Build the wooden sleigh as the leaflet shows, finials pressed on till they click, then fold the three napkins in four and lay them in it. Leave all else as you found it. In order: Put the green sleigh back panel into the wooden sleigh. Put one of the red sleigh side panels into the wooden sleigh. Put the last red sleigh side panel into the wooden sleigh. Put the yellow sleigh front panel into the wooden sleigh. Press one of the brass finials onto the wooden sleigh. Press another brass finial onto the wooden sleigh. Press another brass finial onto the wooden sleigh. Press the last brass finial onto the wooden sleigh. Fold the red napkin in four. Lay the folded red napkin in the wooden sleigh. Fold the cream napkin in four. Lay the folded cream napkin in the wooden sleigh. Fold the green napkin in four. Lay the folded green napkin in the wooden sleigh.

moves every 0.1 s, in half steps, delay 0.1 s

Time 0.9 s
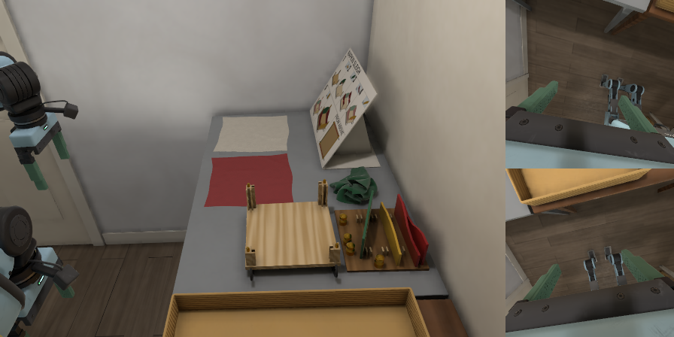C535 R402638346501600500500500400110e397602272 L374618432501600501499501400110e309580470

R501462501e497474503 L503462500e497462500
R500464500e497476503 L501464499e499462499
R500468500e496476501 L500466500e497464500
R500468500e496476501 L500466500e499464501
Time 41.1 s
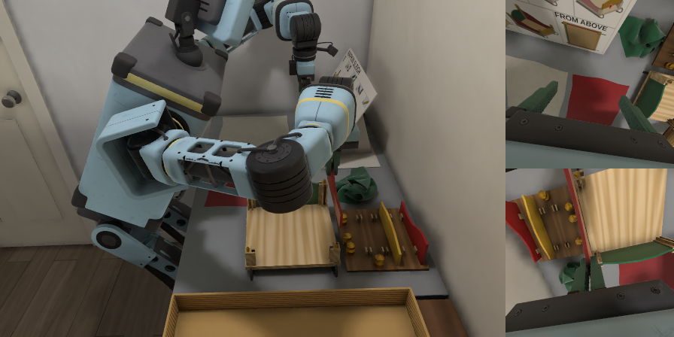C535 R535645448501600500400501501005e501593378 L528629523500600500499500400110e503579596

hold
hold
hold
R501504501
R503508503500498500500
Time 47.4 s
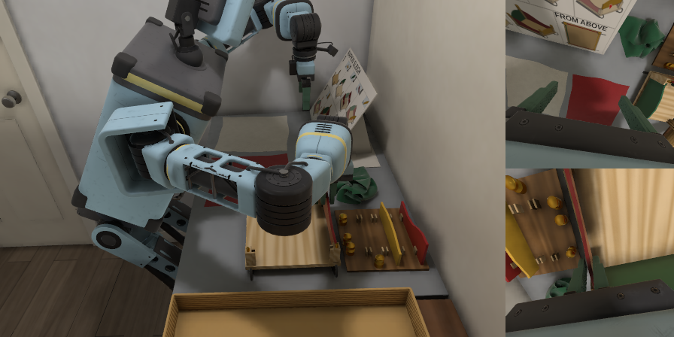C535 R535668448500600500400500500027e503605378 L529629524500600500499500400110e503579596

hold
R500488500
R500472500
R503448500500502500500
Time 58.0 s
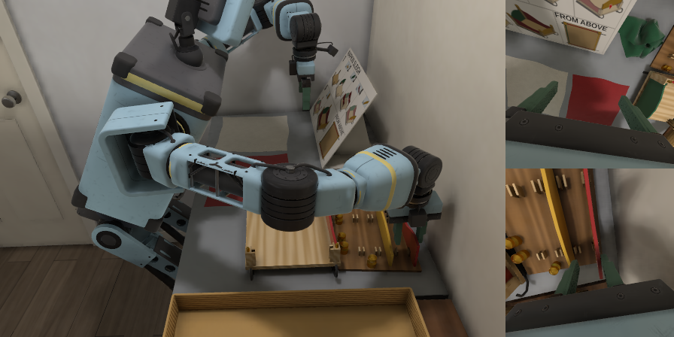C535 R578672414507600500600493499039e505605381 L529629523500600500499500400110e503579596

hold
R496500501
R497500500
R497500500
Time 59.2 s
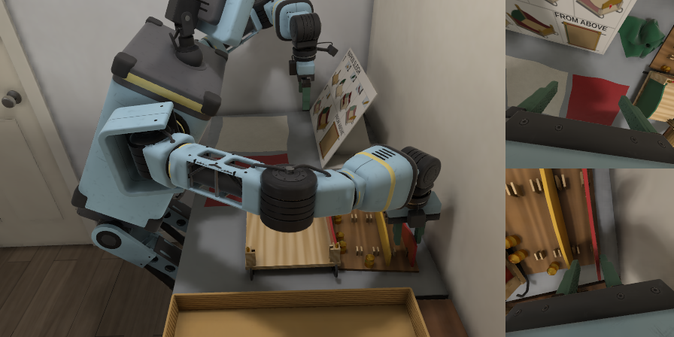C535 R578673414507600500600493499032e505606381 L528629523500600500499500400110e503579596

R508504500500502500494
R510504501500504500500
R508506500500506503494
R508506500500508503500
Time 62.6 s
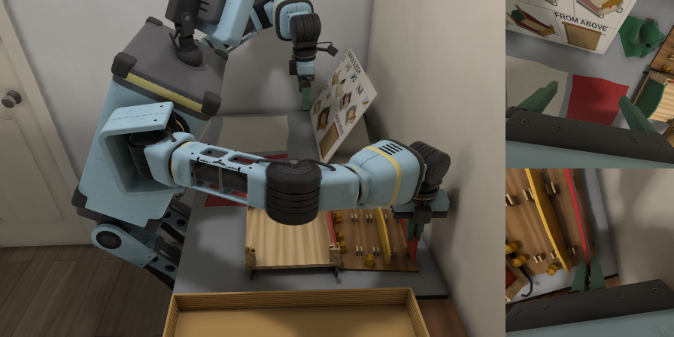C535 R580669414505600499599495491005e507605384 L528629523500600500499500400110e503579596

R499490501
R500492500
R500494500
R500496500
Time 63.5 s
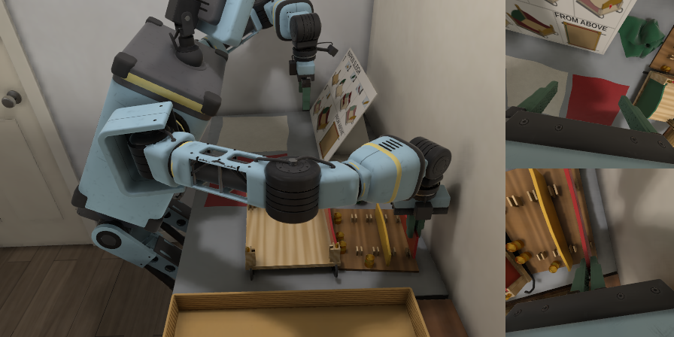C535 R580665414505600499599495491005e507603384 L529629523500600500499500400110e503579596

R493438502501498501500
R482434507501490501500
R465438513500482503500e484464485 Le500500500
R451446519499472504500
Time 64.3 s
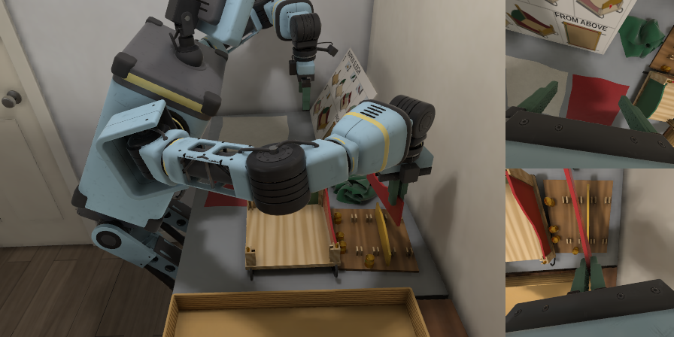C535 R565643420502600500598499521005e500592376 L528629523500600500499500400110e503579596

R465490519500462503500
R471498516500462503500
R472498517500462500500
R472498517500462500500
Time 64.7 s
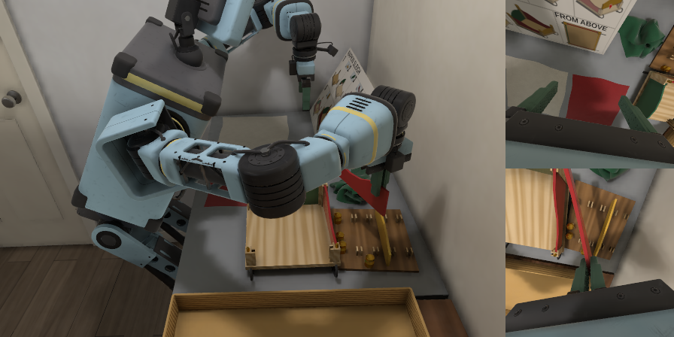C535 R557641424500600500588500548005e498592374 L529629524500600500499500400110e503579596

R472496517501464501500
R473496516501464501500e494496494
R473498516500462500500e494496494
R472498517500462500500e493498493
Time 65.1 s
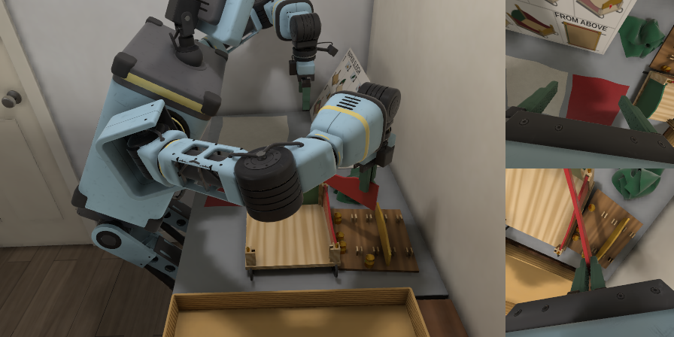C535 R551640427500600500571500570005e496591373 L529629523500600500499500400110e503578596

R472500517501462501500e496500496
R472496517501462501500
R472496517500464500500
R472498517500464500500
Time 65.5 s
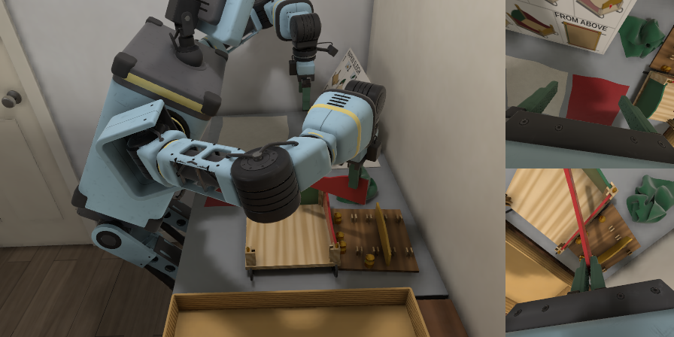C535 R545640431500600500549500587005e495591372 L529629523500600500499500400110e503579596

R473498516500462500500
R473498516501462501500
R472498517501464501500
R472498517500464500500
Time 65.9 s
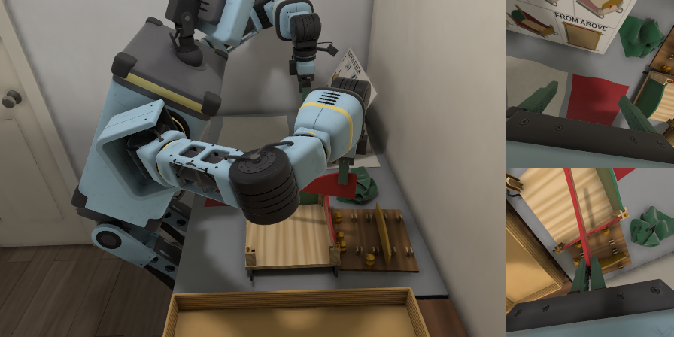C535 R539639435500600500523500597005e495592371 L529629523500600500499500400110e503579596

R472498517500462500500
R472498517501462501500e499492501
R473498516501462501500e499492501
R476498513500462500500
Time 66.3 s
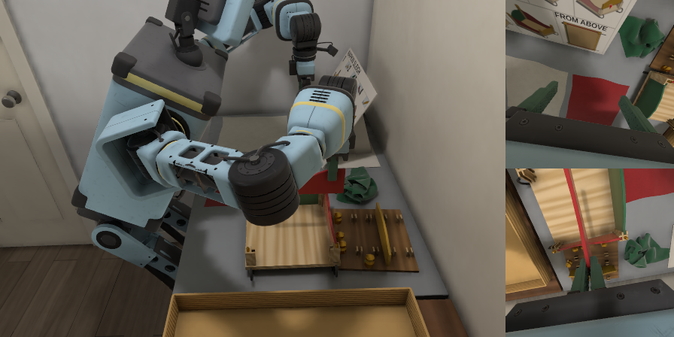C535 R533639438500600500495500600005e495591371 L529629523500600500499500400110e503579596

R475498512500464500500
R476498510500464500500
R476500510500462500500
R476502513501462501500
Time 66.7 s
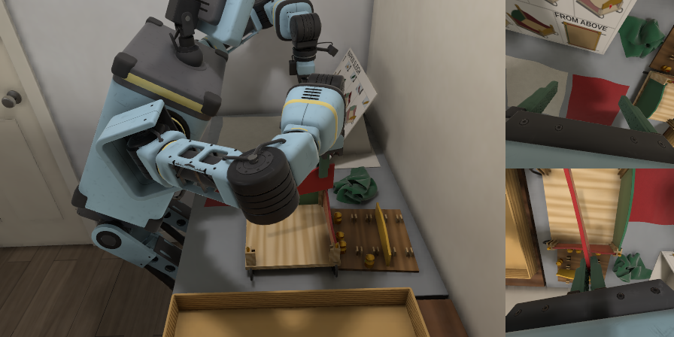C535 R528639441500600500467500595005e495591371 L529629523500600500499500400110e503579596

R476500513501462501500
R478500512500462500500
R476500510500464500500
R475500512499464501500
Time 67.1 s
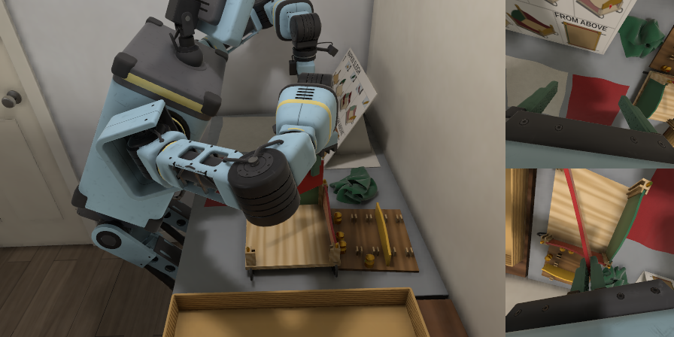C535 R523639443500600500442500582005e495592371 L529629523500600500499500400110e503579596

R478498512500462500500
R478500512500462500500e500494500
R476500510500464500500
R476500510500464500500
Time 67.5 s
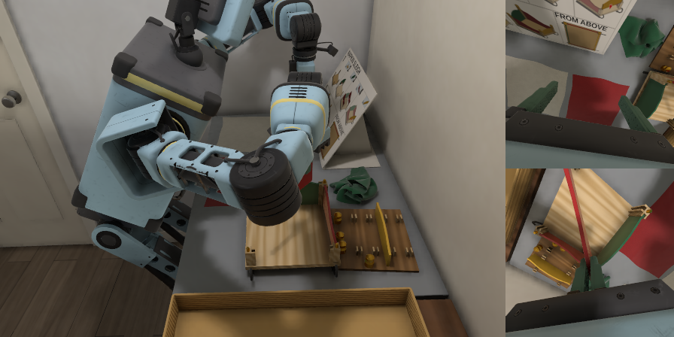C535 R518639446500600500422500562005e496591372 L529629523500600500499500400110e503578596

R476500510501462501500
R478500512500462503500
R476500513499462501500
R475500512500462500500
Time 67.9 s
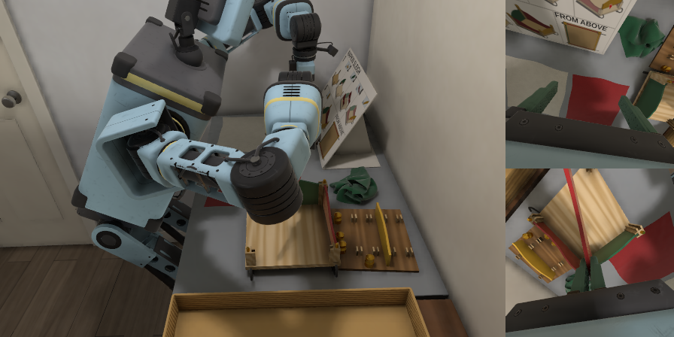C535 R513639448500600500408500538005e497592373 L529629523500600500499500400110e503579596

R476500510500464500500
R476498510500466500500
R479500510500466500500e504494507
R485500507500474500500
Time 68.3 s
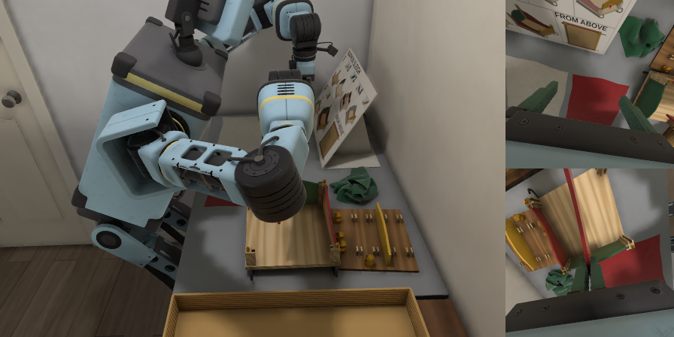C535 R507639450500600500401500512005e498592374 L529629523500600500499500400110e503578596

R489500506500482500500
hold
hold
hold
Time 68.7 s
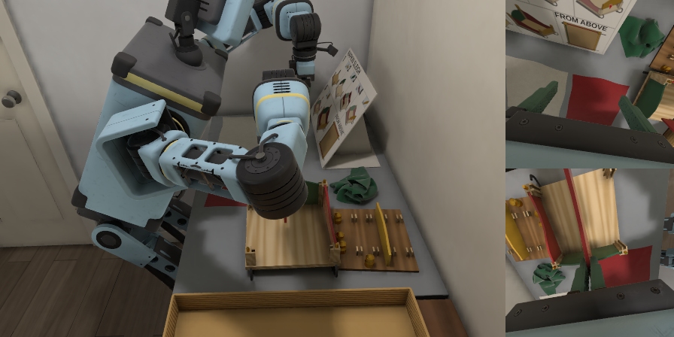C535 R505639451500600500400500501005e498592375 L529629523500600500499500400110e503578596

B496500500
B483500500
R497498500 B467500500
B455500500
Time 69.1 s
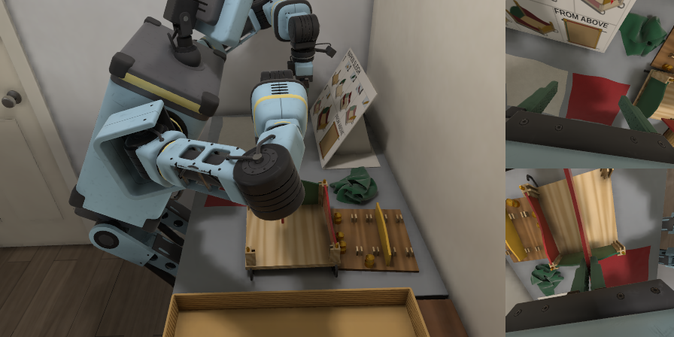C535 R500640451499600500400499501005e492592375 L523630524499600500499500400110e497579596

B454500500
B462500500
B478500500
hold
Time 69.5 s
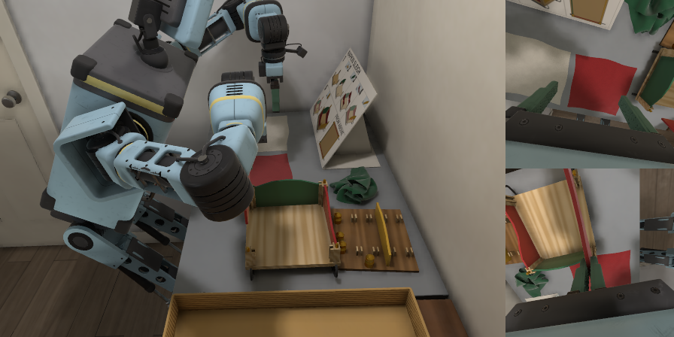C535 R481639451501600500400501501005e475592375 L505628524501600500499500400110e480578596

hold
hold
hold
R496498501500498500500
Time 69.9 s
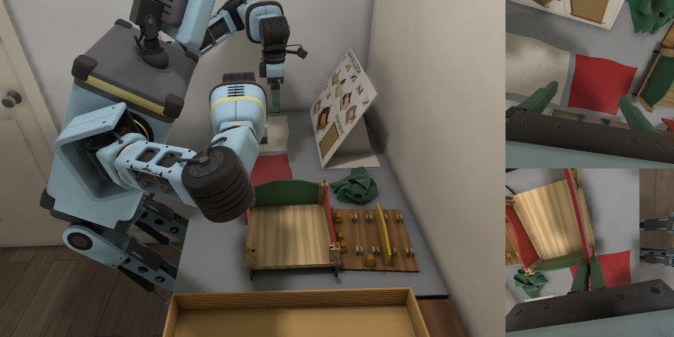C535 R483639451500600500400500501005e476592375 L506629524500600500499500400110e481578596

hold
hold
R501500499
hold
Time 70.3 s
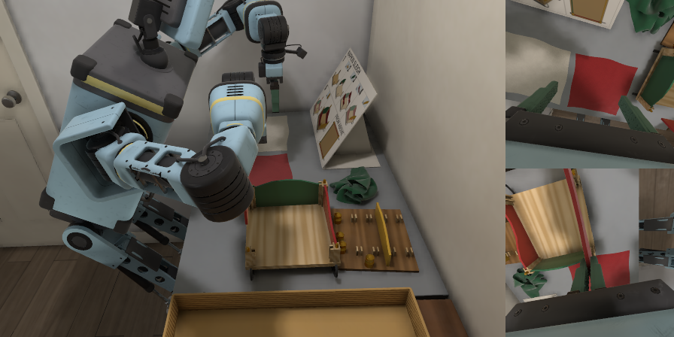C535 R483639452500600500400500500005e476592375 L506629524500600500499500400110e481578596

hold
R500506500
R500512500
R499520501
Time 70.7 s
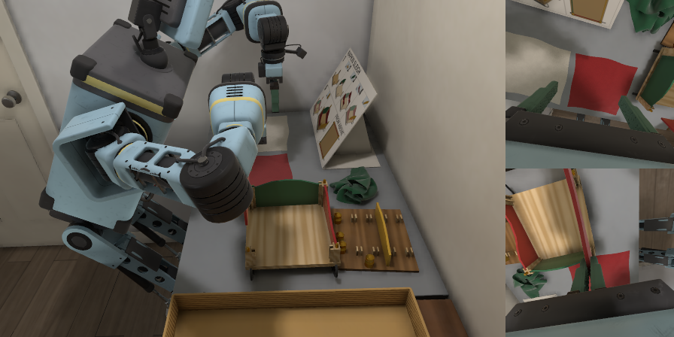C535 R483640451500600500400500500005e476593375 L506629524500600500499500400110e481578596

R497526500
R499530499
R499528499
R497522500
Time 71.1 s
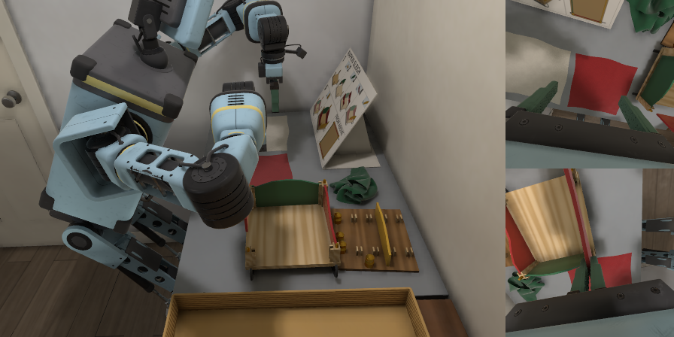C535 R483646451500600500400500500005e476596374 L506629524500600500499500400110e481578596

R500516500
R500508500
hold
hold
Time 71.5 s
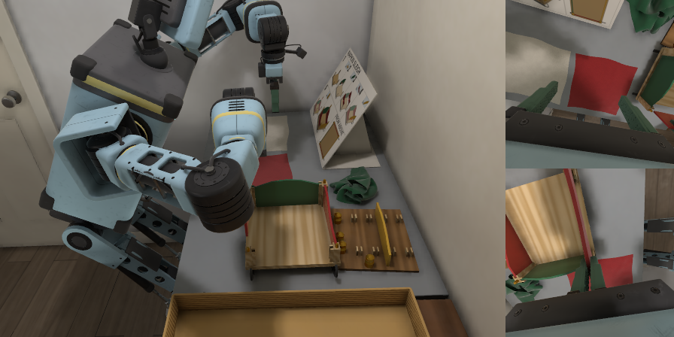C535 R483648451500600500400500500005e477597374 L506629524500600500499500400110e481578596

hold
R501500501
hold
R501502501
R501504501
R499508501
R499510501
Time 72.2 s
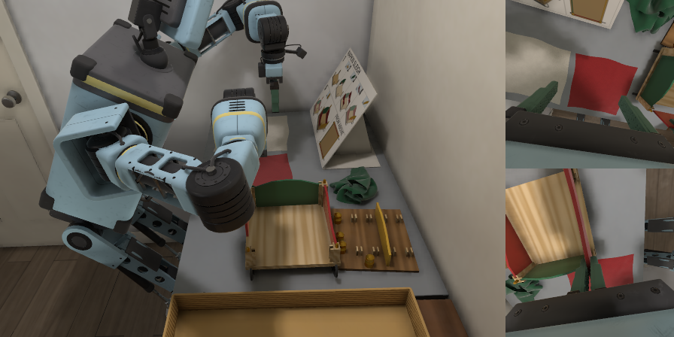C535 R483649452500600500400500500005e477598375 L506629524500600500499500400110e481578596

R500510500
R501510499
R500500500
hold
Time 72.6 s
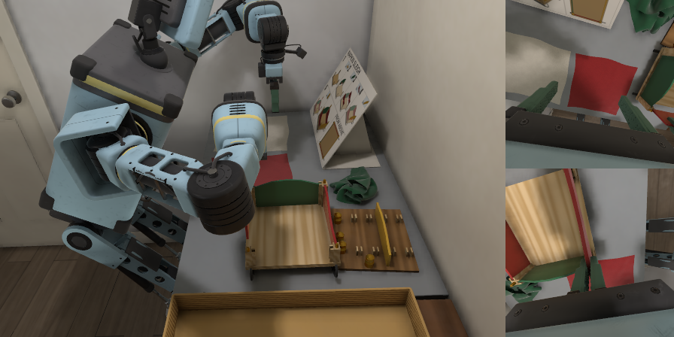C535 R483651452500600500400500500005e477599375 L506629524500600500499500400110e481578596

hold
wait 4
R501498499
hold
R500502497
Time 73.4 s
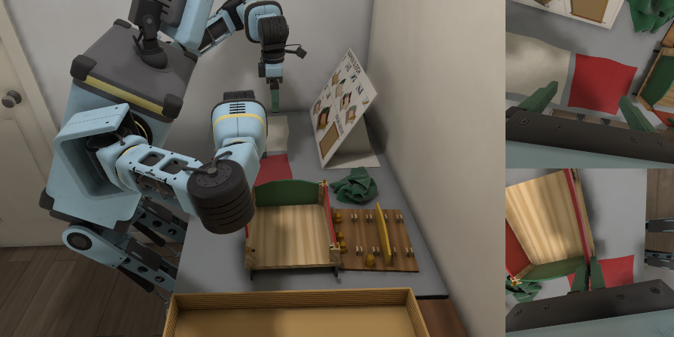C535 R483650452500600500400500500005e477598375 L506629524500600500499500400110e481578596

R499506499
R500510500
R500510500
R500512500
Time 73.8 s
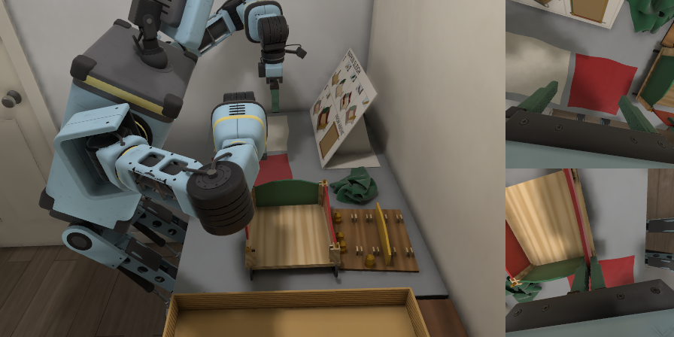C535 R483651451500600500400500500005e477599374 L506629524500600500499500400110e481578596

R500512500
R500512500
R500510500
R500510500
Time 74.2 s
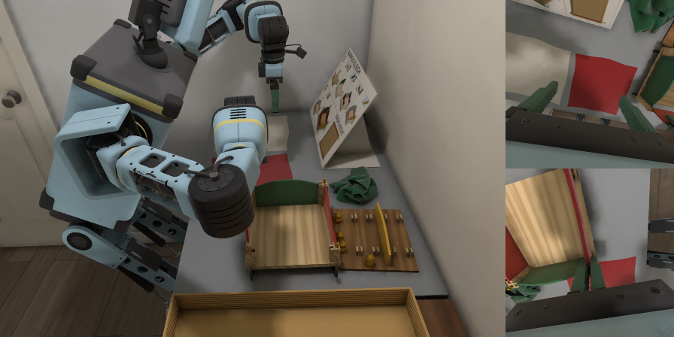C535 R483654451500600500400500500005e477601374 L506629524500600500499500400110e481578596

R500510500
R500512500
R500512500
R500512500
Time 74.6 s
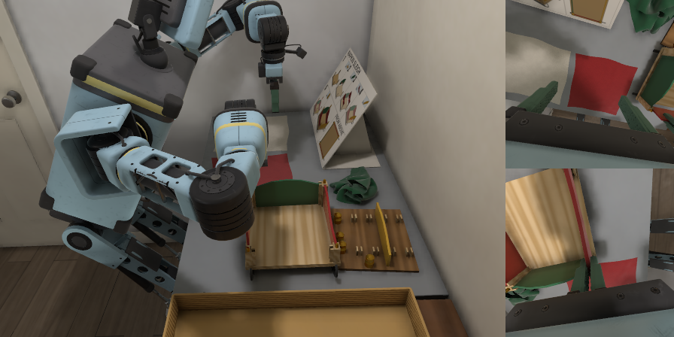C535 R483656451500600500400500500005e477602374 L506629524500600500499500400110e481578596

R500510500
R500510500
R500512500
R500512500
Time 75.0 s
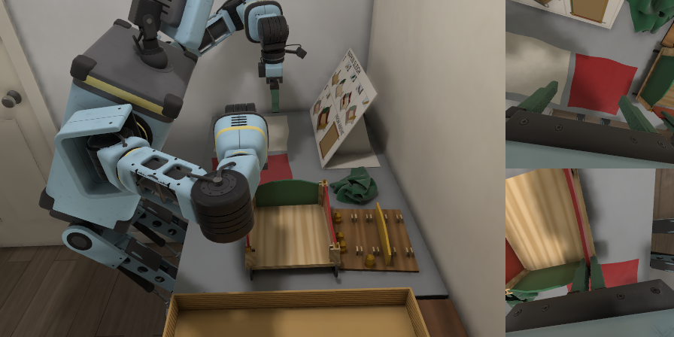C535 R483659452500600500400500500005e477604374 L506629524500600500499500400110e481578596

R500512500
R500510500
R500510500
R500510500
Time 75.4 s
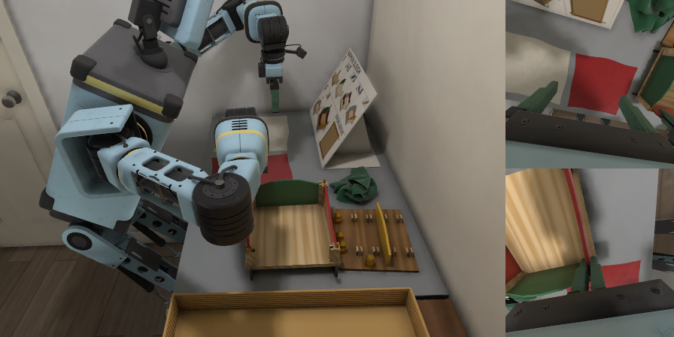C535 R483661451500600500400500500005e477605374 L506629524500600500499500400110e481578596

R500512500
R500512500
R500512500
R500512500
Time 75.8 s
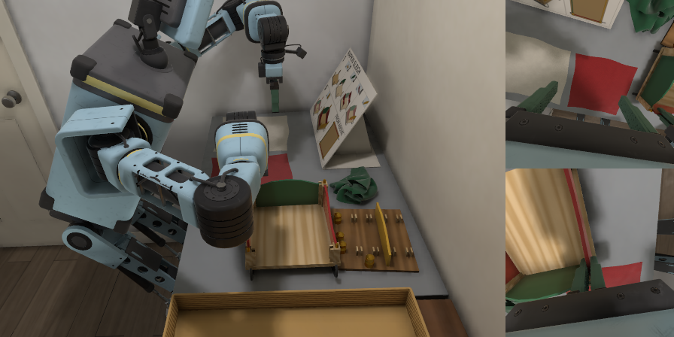C535 R483664451500600500400500500005e477607374 L506629524500600500499500400110e481578596

R500510500
R500510500
R500510500
R500512500
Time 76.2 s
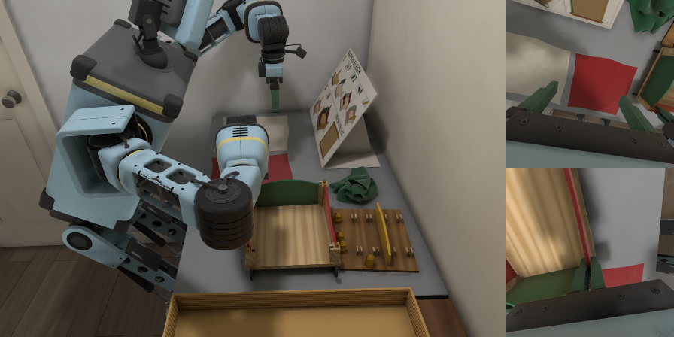C535 R483666452500600500400500500005e477608374 L506629524500600500499500400110e481578596

R500512500
R500512500
R500510500e500498497
R500500500
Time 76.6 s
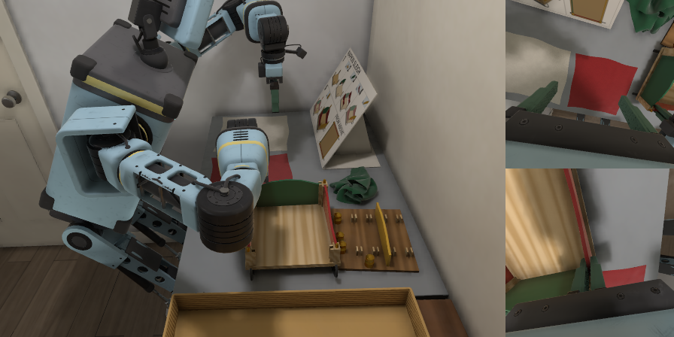C535 R483668452500600500400500500005e477609374 L506629524500600500499500400110e481578596

hold
R500500500
hold
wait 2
R500500500500500500523
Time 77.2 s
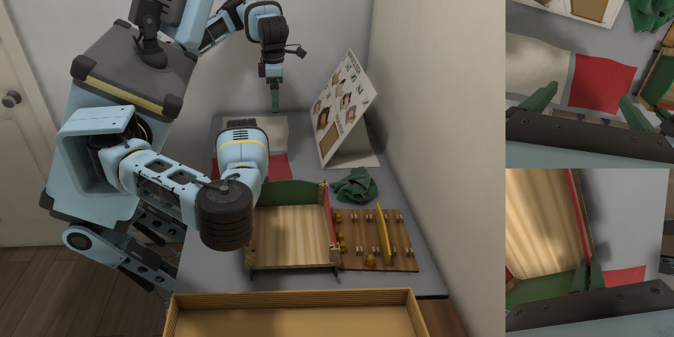C535 R483668451500600500400500500005e477608374 L506629524500600500499500400110e481578596

hold
hold
hold
R500498500
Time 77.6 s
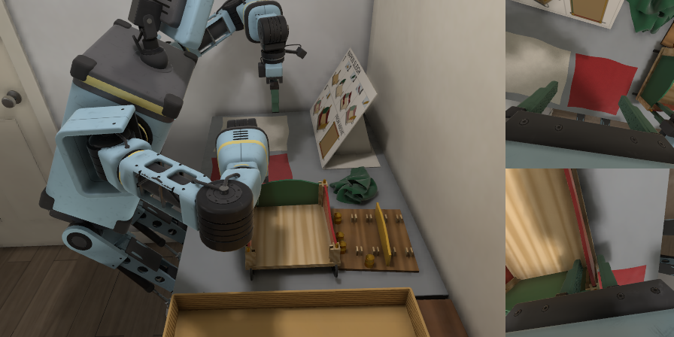C535 R483668451500600500400500500028e477608374 L506629524500600500499500400110e481578596

R500486500
R500470500
R500450500
R504434499
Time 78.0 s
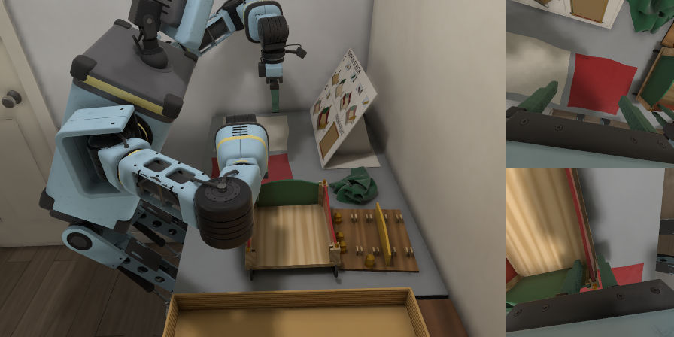C535 R483662451500600500400500500028e477605374 L506629524500600500499500400110e481578596

R527438495
R554456491500502500500
R575478489500504500500
R585494488499504501500
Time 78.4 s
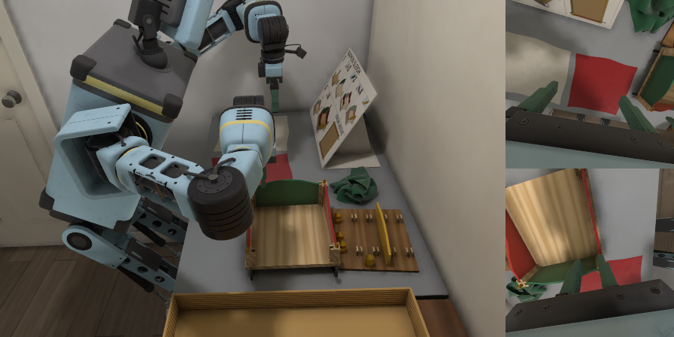C535 R493652450500600500400500502028e477601374 L506629524500600500499500400110e481578596

R588500487
R588502487500502500500
R588502487500504497500
R588502487500504497500e516498521
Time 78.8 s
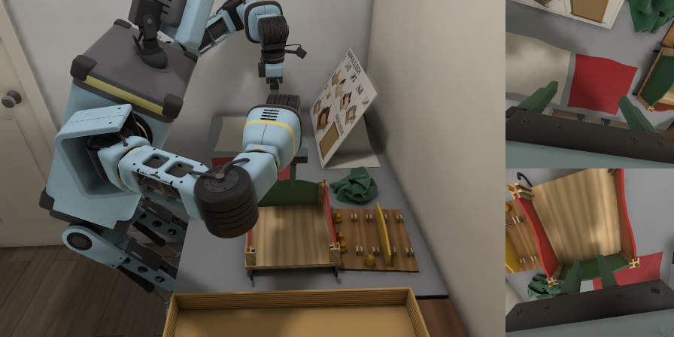C535 R511652447499600500400500504028e479603377 L506629524500600500499500400110e481578596

R586500486e516496521
R587500485500504500500e519498527
R588502487e522500532
R588502487499504499500
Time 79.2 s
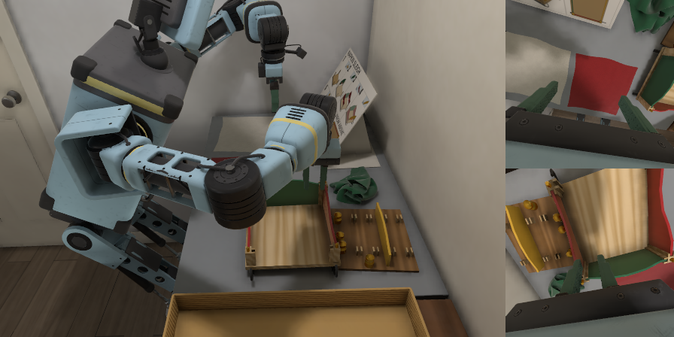C535 R530652444499600500400499506028e484602383 L506629524500600500499500400110e481578596

R588502487
R588502487500504497497
R588504487
R586508489
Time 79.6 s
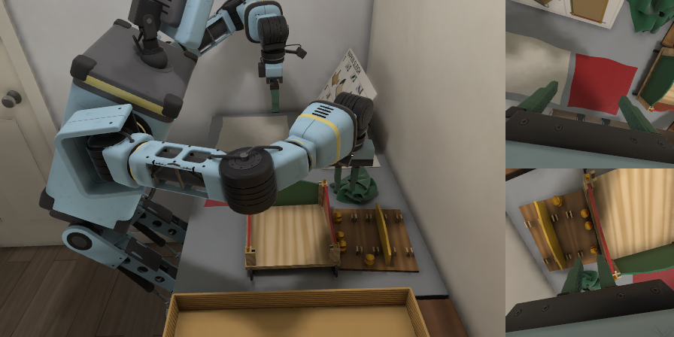C535 R549653442499600500400499509025e489603393 L506629524500600500499500400110e481578596

R585520493499502499500
R579534496
R565550499
R548560499
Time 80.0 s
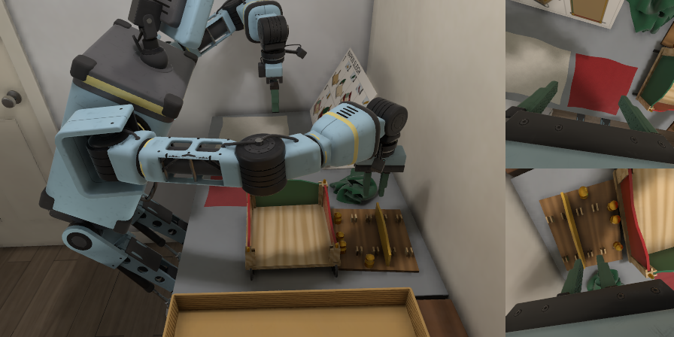C535 R565659440499600500400499510025e495606409 L506629524500600500499500400110e481578596

R525556500
R510542501
R503522500
hold
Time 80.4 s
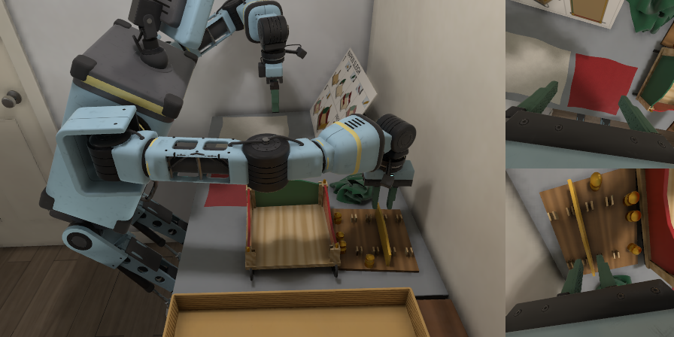C535 R569668440500600499400500510025e496611415 L506629524500600500499500400110e481578596

R500502500
hold
hold
hold
R501508501
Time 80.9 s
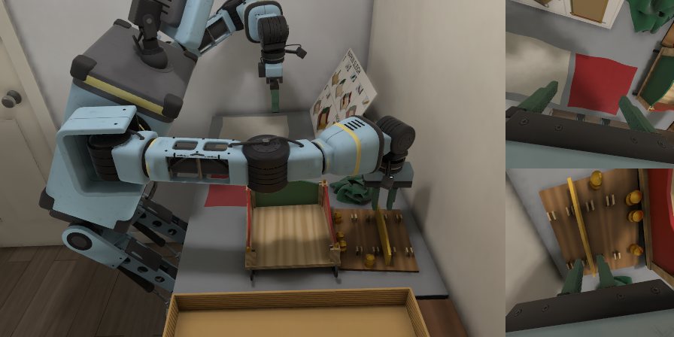C535 R569668440500600499400500510025e496611414 L506629524500600500499500400110e481578596

R501516501
R501528501
R503536500
R503542500503500500500
